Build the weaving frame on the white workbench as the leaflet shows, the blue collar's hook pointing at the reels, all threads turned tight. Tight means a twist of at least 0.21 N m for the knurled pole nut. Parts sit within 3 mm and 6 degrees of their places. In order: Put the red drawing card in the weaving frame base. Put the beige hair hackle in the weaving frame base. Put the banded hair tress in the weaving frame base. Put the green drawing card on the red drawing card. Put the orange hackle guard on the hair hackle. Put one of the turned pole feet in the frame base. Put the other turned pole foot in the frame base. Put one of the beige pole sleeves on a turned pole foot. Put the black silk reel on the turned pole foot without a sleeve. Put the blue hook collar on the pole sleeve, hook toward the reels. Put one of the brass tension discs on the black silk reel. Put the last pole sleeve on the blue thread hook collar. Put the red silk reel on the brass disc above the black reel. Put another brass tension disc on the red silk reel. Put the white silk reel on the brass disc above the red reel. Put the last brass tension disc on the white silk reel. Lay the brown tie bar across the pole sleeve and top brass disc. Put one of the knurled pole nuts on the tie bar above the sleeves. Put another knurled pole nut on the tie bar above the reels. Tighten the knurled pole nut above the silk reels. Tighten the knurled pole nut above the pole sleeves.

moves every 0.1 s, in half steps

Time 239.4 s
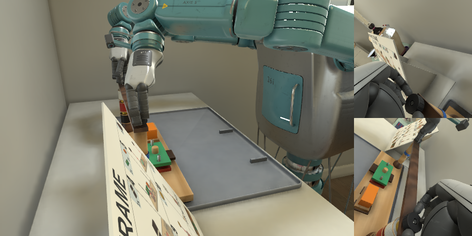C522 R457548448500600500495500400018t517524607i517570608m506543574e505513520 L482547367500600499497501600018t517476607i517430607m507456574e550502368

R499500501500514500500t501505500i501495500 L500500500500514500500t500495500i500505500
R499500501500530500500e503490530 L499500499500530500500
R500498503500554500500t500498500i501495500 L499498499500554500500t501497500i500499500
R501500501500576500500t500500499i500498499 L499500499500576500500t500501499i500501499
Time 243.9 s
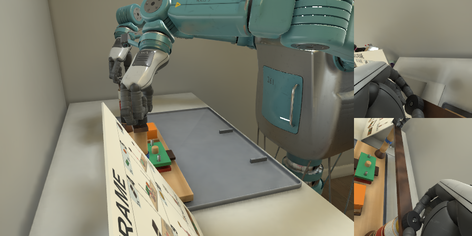C522 R457548448499600501460501408014t517527607i517567608m506544574e506508528 L481547366499600499533501594013t518473607i517433609m507457574e556500359

R500500500499596499500t501504498i501494497m500500497 L501500499501594499500t500496498i501506497m500500497
R501500499499600499500t501506497i502491496 L499502499501600499500t500493496i502509495e563508435
R501500499499606501500i501492497m500500497 L500500500500606500500i501508496m500500497
R501498499499608501500t501508498i501491497m500500497e504464442 L500500500500608500500t500491497i501509497m500500497
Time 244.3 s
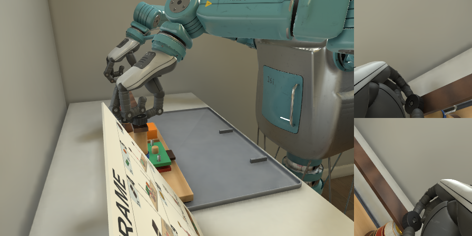C522 R457548449500600501415501447013t517527606i518566607m506544571e508500527 L481547366500600499581500558013t518473606i518434607m507456572e569502346

R501498499499606501500m500500497 L500500500500604500500m500500497
R501498499500604500500m500500497e508478410 L500500500500602500500m500500497
R501500499500604500500t501508497m500500497 L499500499501600499500m500500497
R501500499500602500500 L499500499501598499500
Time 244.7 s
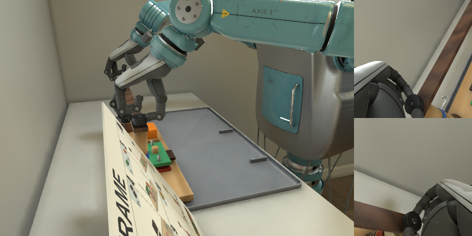C522 R457548449500600500404500527013t517527606i517566608m506544567e509496510 L481547366500600499598500479012t518473607i517434608m507456568e573508341

R500500497500588500500m500500497 L499500499501588499500m500500497
R500500497500570500500 L500500500500572500500
R501500499499544499500m500500497 L499500501500542500500i502509496m500500497
L500500500501516499500
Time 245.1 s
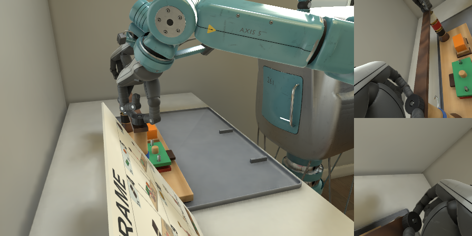C522 R457548448499600500429499570013t516527607i517566608m506544564e512499495 L481547366499600499576500435012t518473607i517434608m507456565e568512345

L500500500
Lm500499499
hold
R499500499500494497500t501505498i501495498m500501500 L500500500500494500500t500495498i501505498
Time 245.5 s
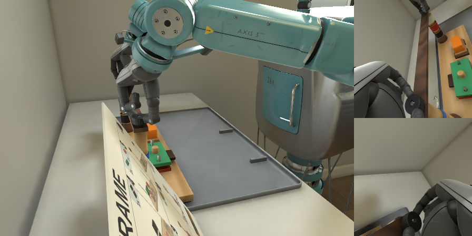C522 R457548448499600500430499571013t517527607i517566608m507544563e512499494 L481547366499600499575500434013t518473607i518434608m507456563e567512345

R499500499500482497500t500501500i500499500m500501500 L500500500500482500500t500499500i500501500m500501500e516490491
R499500499499462499500t500499500i500501500m500499500 L500500500500462500500t500501500i500499500m500501501
R500500500499436499500t500498500i500502500m500499500e487478569 L501500499500436500500t500502500i499498500
R500502500500416497500t500497500i500502499 L501502499500416500500t500503500i500498499
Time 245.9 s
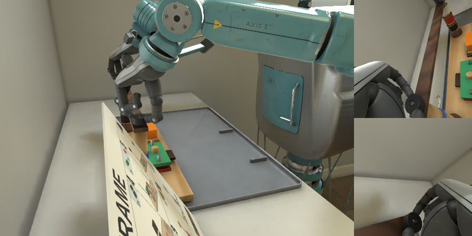C522 R457548448499600500414499551015t517526607i517567608m507544563e510497502 L481547366500600499590500456014t517474607i518433608m507456564e571509342

R501500501500406497500t499497500i500502500 L501500501501408501500t500503500i500498499
R501500501500402497500 L501500501501402501500i500498500
R500500500499394499500i500502500m500500503e494514592 L501500501501394501500e481466520
R499502499499390499500t500501500m500500506 L499500501501390501500m500500503
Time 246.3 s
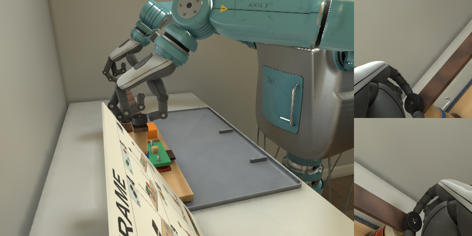C522 R457548448500600501401500484019t516523607i517569608m507544564e508497521 L482547366500600499597500523018t517477607i518430608m507456564e572504343

R499500501499392499500m500499507 L497498500501392501500t500499500m500500506
R499500501499398499500m500500506 L499498501500398500500m500500506e443480557
R497500500499402499500m500500505 L500500500500400500500m500500506
R499500499499404501500m500501504 L501500501499402501500m499500505
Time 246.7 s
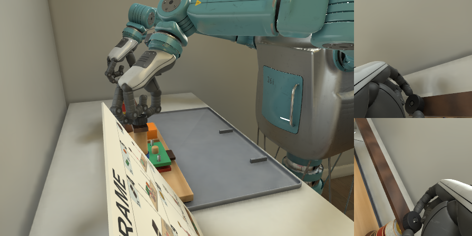C522 R457548448500600501431501427018t516524607i517570608m507543571e507505530 L481547366500600500564500577018t517476607i518430608m507457569e561500353

R499500499499408501500 L501502501500406500500e442500573
R499500499500418500500e493536453 L500502503500420500500
R500500497500436500500 L501500501500438500500m500500501
R501502499500466500500 L501502501500466500500
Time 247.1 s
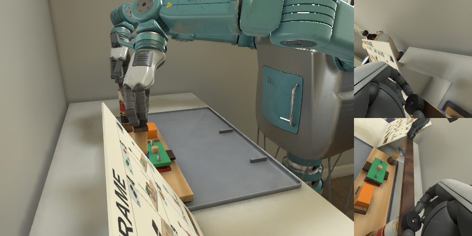C522 R457548448500600500490500401018t516524607i517570608m506544574e505512522 L482547366500600499502501600017t518476607i518430608m506457574e551500367

hold
R501500501500498500500
hold
L499500499
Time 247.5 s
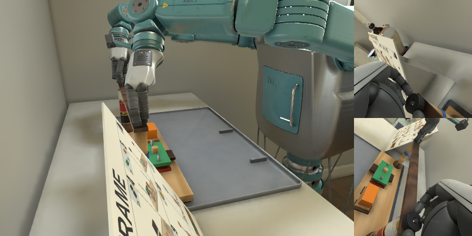C522 R457548448500600499495499400018t516524607i517570608m506544574e505513521 L482547367500600499497501600017t518476607i518430608m506457574e550501368

Rt501501500i500499500 Lt500499499i500502499
R500500500501510501500t501505500i500495500 L500500500500510500500t500495500i500505500
R500500500501524501500 L500500500500524500500i500505500
R500498500500548500500i501495500 L500500500500548500500t500496500i500505500e526488460
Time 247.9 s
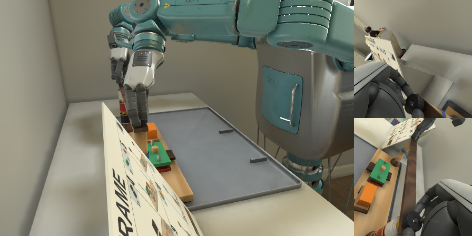C522 R457548448500600500488500401014t517527607i517567608m506544574e505512523 L482547367500600499505501600013t518473607i517433608m506457574e551500366

R500498500500570500500t500500499i500498499 L499500499500570500500t499500499i500502499
R501500501500586500500t501503498i501496498m500500498 L500500497500586500500t500497498i501505497m500500498
R501500501500594500500t501507496i501493496m500500497 L501500499501594499500t500493497i501508496m500500497
R501500501497600500500i501492496 L500500500501598499500m500500497e562508434
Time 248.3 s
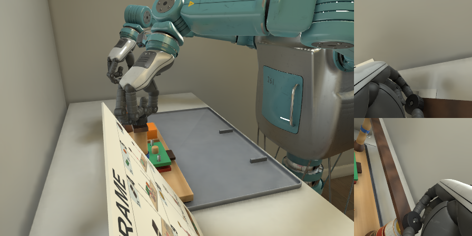C522 R457548448500600501436501423013t517527606i518566608m507544572e506507530 L481547366500600499558501581012t518473606i517434607m506457572e562500353

R501500501499604501500t501508497i501491496m500500497 L500500500500604500500t500491497i501509497m500500497
R500498500500608500500m500500497e504460448 L500500500500608500500m500500497
R500498500500608500500m500500497 L500500500500606500500m500500497
R500498500499604501500m500500497 L499500499500602500500m500500497
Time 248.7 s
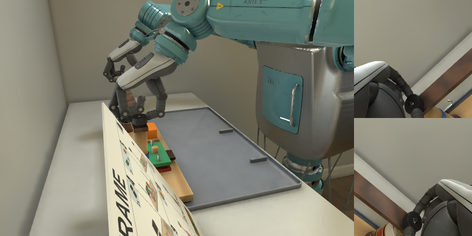C522 R457548448500600500401500486013t517527606i517566608m507544569e507500521 L481547366500600499598500520012t518472607i517434608m506457569e573504343

R500498500500602500500e509486406 L499500499501598499500
R500498500500600500500m500500497 L499500499501598499500i502509496m500500497
R500498500500590500500 L499500501500590500500
R500500500500576500500m500500497 L499500501500576500500m500500497
